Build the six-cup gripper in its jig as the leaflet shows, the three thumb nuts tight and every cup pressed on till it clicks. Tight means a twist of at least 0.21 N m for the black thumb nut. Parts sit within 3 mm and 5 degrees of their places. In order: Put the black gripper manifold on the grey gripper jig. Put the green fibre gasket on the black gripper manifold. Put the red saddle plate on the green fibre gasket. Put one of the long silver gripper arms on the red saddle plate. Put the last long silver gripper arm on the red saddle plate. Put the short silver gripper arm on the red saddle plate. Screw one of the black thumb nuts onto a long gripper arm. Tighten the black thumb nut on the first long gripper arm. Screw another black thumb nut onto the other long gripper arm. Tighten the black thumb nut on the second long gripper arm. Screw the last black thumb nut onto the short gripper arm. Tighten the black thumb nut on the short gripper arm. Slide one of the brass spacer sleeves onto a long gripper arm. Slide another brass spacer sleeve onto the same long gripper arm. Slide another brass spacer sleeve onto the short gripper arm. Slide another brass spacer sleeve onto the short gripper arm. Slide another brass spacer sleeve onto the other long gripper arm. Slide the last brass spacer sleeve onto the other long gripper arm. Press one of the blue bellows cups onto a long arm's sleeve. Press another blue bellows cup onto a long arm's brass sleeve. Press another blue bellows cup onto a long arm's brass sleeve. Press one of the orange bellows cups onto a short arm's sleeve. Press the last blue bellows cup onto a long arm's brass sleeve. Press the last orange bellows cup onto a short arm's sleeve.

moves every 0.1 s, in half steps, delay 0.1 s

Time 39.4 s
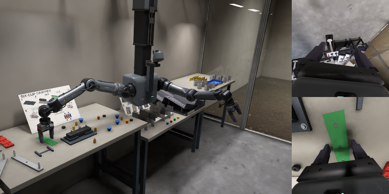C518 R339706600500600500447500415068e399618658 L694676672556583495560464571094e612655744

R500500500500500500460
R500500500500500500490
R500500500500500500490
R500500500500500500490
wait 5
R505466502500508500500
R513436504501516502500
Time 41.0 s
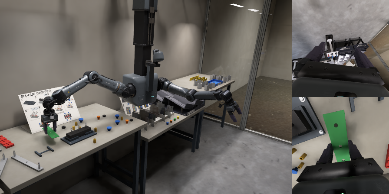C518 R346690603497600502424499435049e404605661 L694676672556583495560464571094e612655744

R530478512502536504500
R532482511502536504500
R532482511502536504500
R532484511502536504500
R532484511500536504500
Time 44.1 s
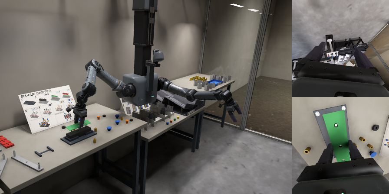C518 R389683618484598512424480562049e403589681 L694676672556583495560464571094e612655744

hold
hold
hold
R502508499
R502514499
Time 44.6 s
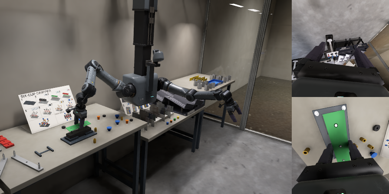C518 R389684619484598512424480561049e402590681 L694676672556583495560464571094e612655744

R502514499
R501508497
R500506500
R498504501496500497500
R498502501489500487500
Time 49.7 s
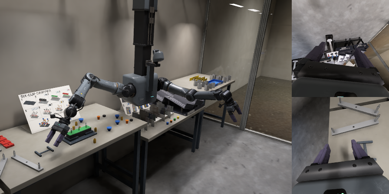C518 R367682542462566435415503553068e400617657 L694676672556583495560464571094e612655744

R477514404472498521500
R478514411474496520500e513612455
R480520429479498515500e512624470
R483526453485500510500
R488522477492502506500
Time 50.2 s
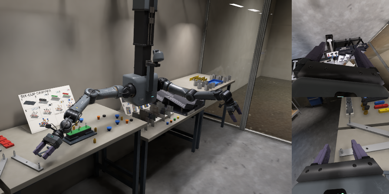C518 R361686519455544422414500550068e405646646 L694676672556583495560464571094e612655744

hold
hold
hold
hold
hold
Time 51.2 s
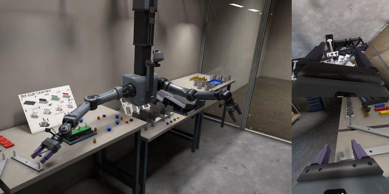C518 R360688517453541422414500551068e405649646 L694676672556583495560464571094e612655744

hold
R500500500500500500472
hold
hold
hold
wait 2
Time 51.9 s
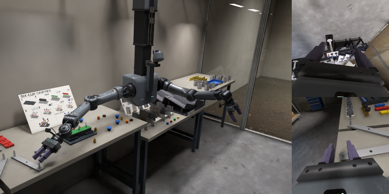C518 R360688517453541422414500551040e405649646 L694676672556583495560464571094e612655744

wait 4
R498500501
hold
hold
hold
R502516499500498500500
R504532498
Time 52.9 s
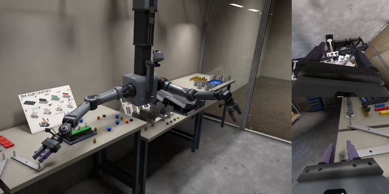C518 R360688517453541421414500551040e405649646 L694676672556583495560464571094e612655744

R504542500
R503542501
R501534502
R500522500
hold
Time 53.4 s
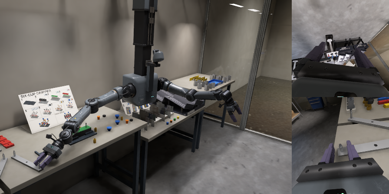C518 R361699517454541421414500550040e407656645 L694676672556583495560464571094e612655744

hold
hold
hold
R500500500502500499460
hold
hold
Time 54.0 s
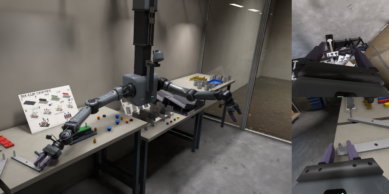C518 R361699517454541421414500550040e407656645 L694676672556583495560464571094e612655744

hold
hold
hold
hold
hold
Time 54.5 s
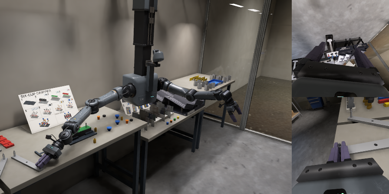C518 R361699517454542421414500550010e407656645 L694676672556583495560464571094e612655744

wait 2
R502466499
R496430502497500499500
R481416512492508493500
R470426526489514483500
R464432536488518479500
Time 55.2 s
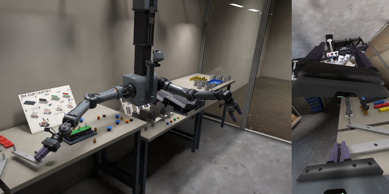C518 R359686519454541421416508554010e404646647 L694676672556583495560464571094e612655744

R458434541485522479500
R457436544482522478500
R456436542483522479500
R455438540481522480500
R457440539479522481500
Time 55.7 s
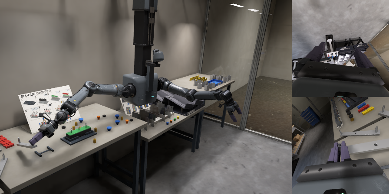C518 R347668530447540425433535566010e400625654 L694676672556583495560464571094e612655744

R457444539479522481500
R457444539479522481500
R459446538479520484500
R459448538477520485500
R457452539475522486500
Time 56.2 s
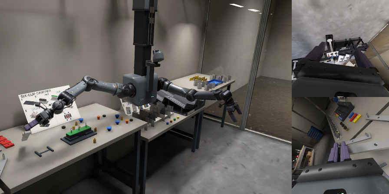C518 R336653541439535429456560567010e395617663 L694676672556583495560464571094e612655744

R458454541475522486500
R460458540476522487500
R457460539474522488500
R457462539474522488500
R458466541473522491500
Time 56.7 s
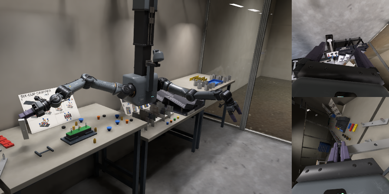C518 R323641554428526436482582554010e390615672 L694676672556583495560464571094e612655744

R458470541471522492500
R458474541471520492500
R456476542472522494500
R456478542473522495500
R458484541473522495500
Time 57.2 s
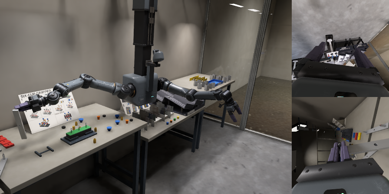C518 R312634564418516445496594534010e387616677 L694676672556583495560464571094e612655744

R459486543471522496500
R459490543470522497500
R459494543470522499500
R459498543470522499500
R459500543470520502500
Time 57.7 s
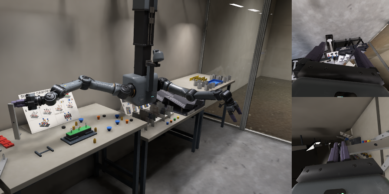C518 R301632576408505460503600506010e384620680 L694676672556583495560464571094e612655744

R459504543470520504500
R459506543470522504500
R460506545470522504500
R460508545470522506500
R460510545470522508500
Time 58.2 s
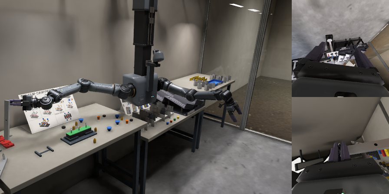C518 R288634590402492482497596474010e383627679 L694676672556583495560464571094e612655744

R461512544470522508500
R461522544471520510500
R464532540474518511500
R475542530481514507500
R488550517489508505500
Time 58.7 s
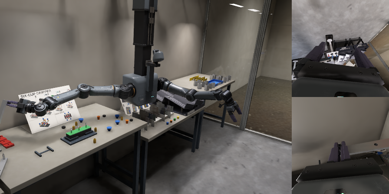C518 R278640600402481502483587454010e385635672 L694676672556583495560464571094e612655744

R496536506495502503500
hold
hold
R497498499
hold
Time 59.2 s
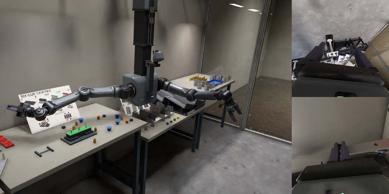C518 R278646602402480504481585452010e386640670 L694676672556583495560464571094e612655744

R500500500498500501500
R499514498
R499530498
R501540497
R502538499497502499500
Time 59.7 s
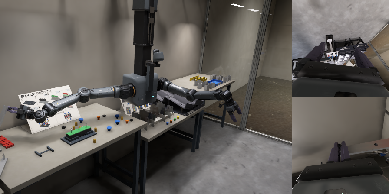C518 R278651602402480505480585452010e386642668 L694676672556583495560464571094e612655744

R508522503499504498500
R519504506501506497500
R526494512504508498500
R532492515505510497500
R538492517504512496500
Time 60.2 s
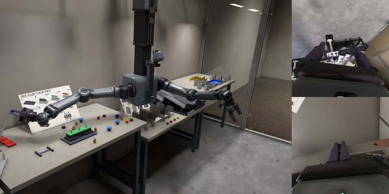C518 R282654603402482509480587454010e385643670 L694676672556583495560464571094e612655744

R540492518504512496500
R538492517504512496500
R536492518504512496500
R536494518504512496500
R534494519504512496500
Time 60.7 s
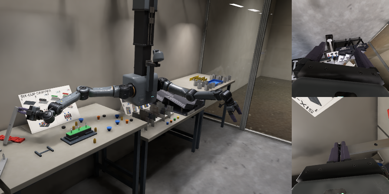C518 R293653608403487519481590461010e382641677 L694676672556583495560464571094e612655744

R531494518504512496500
R529496517503510496500
R522496513503508496500
R516496510503508496500
R505490502
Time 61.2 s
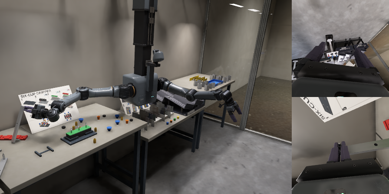C518 R302652613404492528482593467010e380644681 L694676672556583495560464571094e612655744

R495482494
R489470492
R489462492
R494472496
hold
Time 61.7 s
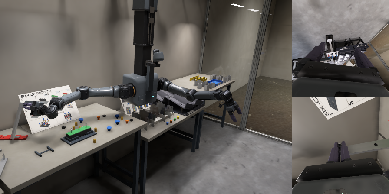C518 R300645611405492529482593467010e381641679 L694676672556583495560464571094e612655744

R500498500
hold
R498496496499498503500
R488488479500490504500
R473480460501482506500
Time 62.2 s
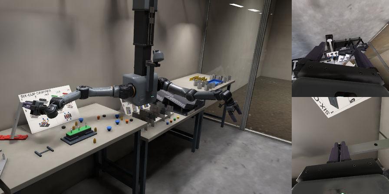C518 R299644610404491527482593467010e381640679 L694676672556583495560464571094e612655744

R465472444503476510500
R463468434502470513500
R461468430501468511500
R461470430501468511500
R463470434501470511500
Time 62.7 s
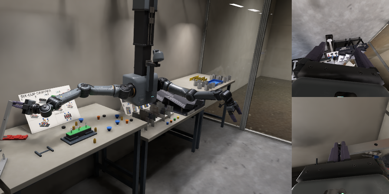C518 R289637594402482503483592464010e385634672 L694676672556583495560464571094e612655744

R465476439501472511500
R476502456500480509500
R489528479500488504500
R498526492
R499510498498500501500
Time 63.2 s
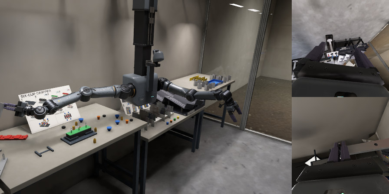C518 R283638583404476484484591461010e391638662 L695676672556583495560464571094e612655744

hold
hold
hold
hold
R498518501
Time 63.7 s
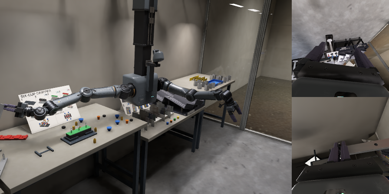C518 R283638582404476485483591461010e391639661 L694676672556583495560464571094e612655744

R497536499497502499500
R501544497499504498500
R502540499499504498500
R508526503
R518506509
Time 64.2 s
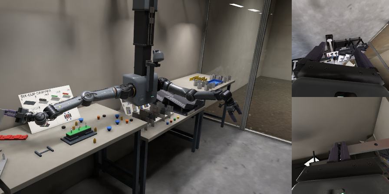C518 R284649582404477487484591461010e394644658 L695676672556583495560464571094e612655744

R525492514500502500500
R530490516502502499500
R538492519505504497500
R544490521505506497500
R543490523505504497500
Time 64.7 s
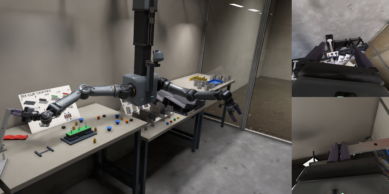C518 R292647587403479489484592465010e387635668 L694676672556583495560464571094e612655744

R540490527507504496500
R538490528507506496500
R538492528504506496500
R539492530504506496500
R538492530505506497500
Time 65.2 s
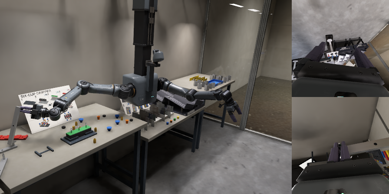C518 R305645595402484492487595471010e381630682 L694676672556583495560464571094e612655744

R533492530507506496500
R533492530506506495500
R532494533504506496500
R532494533505504497500
R530494534507506496500
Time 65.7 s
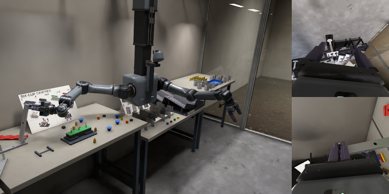C518 R313644603401488496489597477010e378634690 L694676672556583495560464571094e612655744

R530494534506506495500
R530496534504506496500
R530496534504506496500
R530496534506506495500
R529496535506506495500
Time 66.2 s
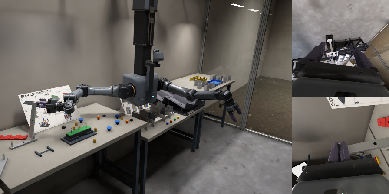C518 R322643613400493501493598483010e375643698 L694676672556583495560464571094e612655744

R529496535504506496500e502552513
R529496535504506496500
R527496531504506496500
R521496525504504496500
R504492512504502498500
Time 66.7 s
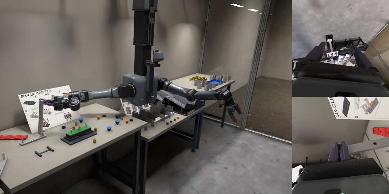C518 R330642622400498506498599489010e376659703 L694676672556583495560464571094e612655744

R487484497
R484462490
R489448492
R496464497
R500488500
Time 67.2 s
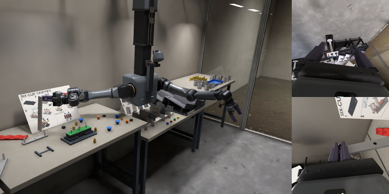C518 R327634622400499506498599490010e376656701 L694676672556583495560464571094e612655744

hold
hold
R485496470497490504500
R471492438494480505500
R463490422492476506500
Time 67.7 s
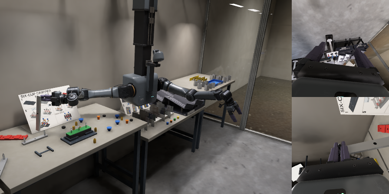C518 R325633615400496499496599487010e375648700 L695676672556583495560464571094e612655744

R461490417492472506500
R459490413491470509500
R460492411490468507500
R459490409490468507500
R459488409489468505500
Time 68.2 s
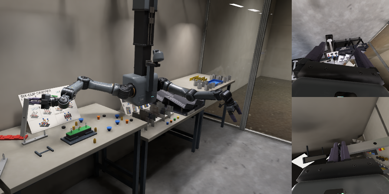C518 R314631594404489475495597478010e378625695 L694676672556583495560464571094e612655744

R460488411489468505500
R460488411489468505500
R458490411488468504500
R459492413487468502500
R466504423488472504500
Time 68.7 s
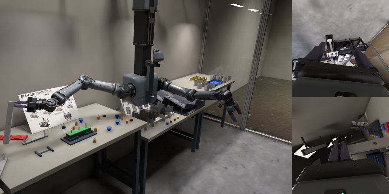C518 R303629569416482450500594466010e385619679 L694676672556583495560464571094e612655744

R472520436490478503500
R484534459492486502500
R493542486496494502500
R497530499
hold
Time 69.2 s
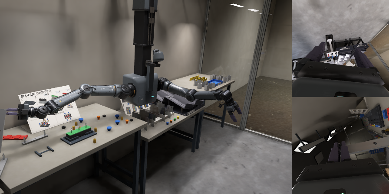C518 R298638557424478439504592462010e390633664 L695676672556583495560464571094e612655744

hold
R499498498
hold
hold
Re508488494
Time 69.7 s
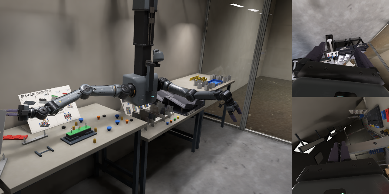C518 R298638557424478439504592462010e390634664 L694676672556583495560464571094e612655744

Re513480487
R499496498
R499498498497500499500e512490487
Re515486486
Re517486485
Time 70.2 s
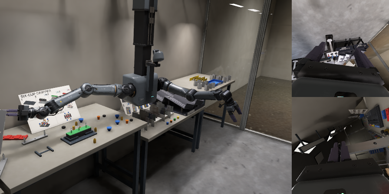C518 R298638557424478439504592461010e392630661 L694676672556583495560464571094e612655744

hold
Re514492488
Re516492483
Re516494483
Re515496486
